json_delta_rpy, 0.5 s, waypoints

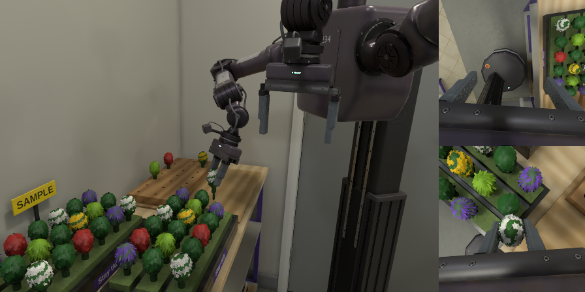R 385 -118 175, 38 9 -92, 24 -97 0, 36. L 332 259 417, 0 0 -100, 72 -70 0, 110. Base. Camera 616 760 546, -26 -93 -28, -96 26 2

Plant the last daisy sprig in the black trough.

{"right": {"position": {"x": -15.0, "y": 50.6, "z": -14.3}, "rotation": {"roll": 0.1, "pitch": 0.2, "yaw": -0.1}, "grip": 0.30}, "left": {"position": {"x": 0.2, "y": 1.4, "z": -0.2}}, "base": {"forward": -0.1, "left": -0.1, "turn_left": 0.0}}
